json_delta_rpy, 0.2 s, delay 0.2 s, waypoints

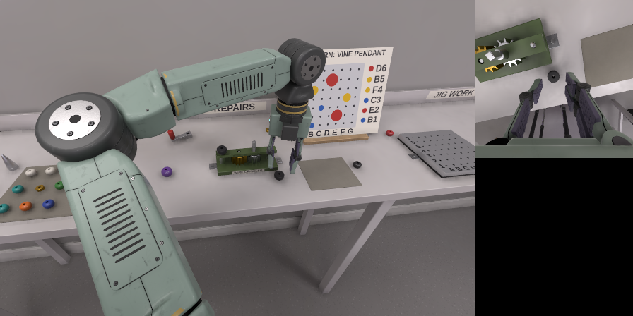R 668 -116 61, 0 0 -100, -14 -99 0, 42. Camera 240 0 445, 76 0 -66, -1 -100 0

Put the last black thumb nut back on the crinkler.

{"arm": {"position": {"x": 0.0, "y": 0.0, "z": 0.1}, "rotation": {"roll": -0.3, "pitch": 0.0, "yaw": -0.9}}}
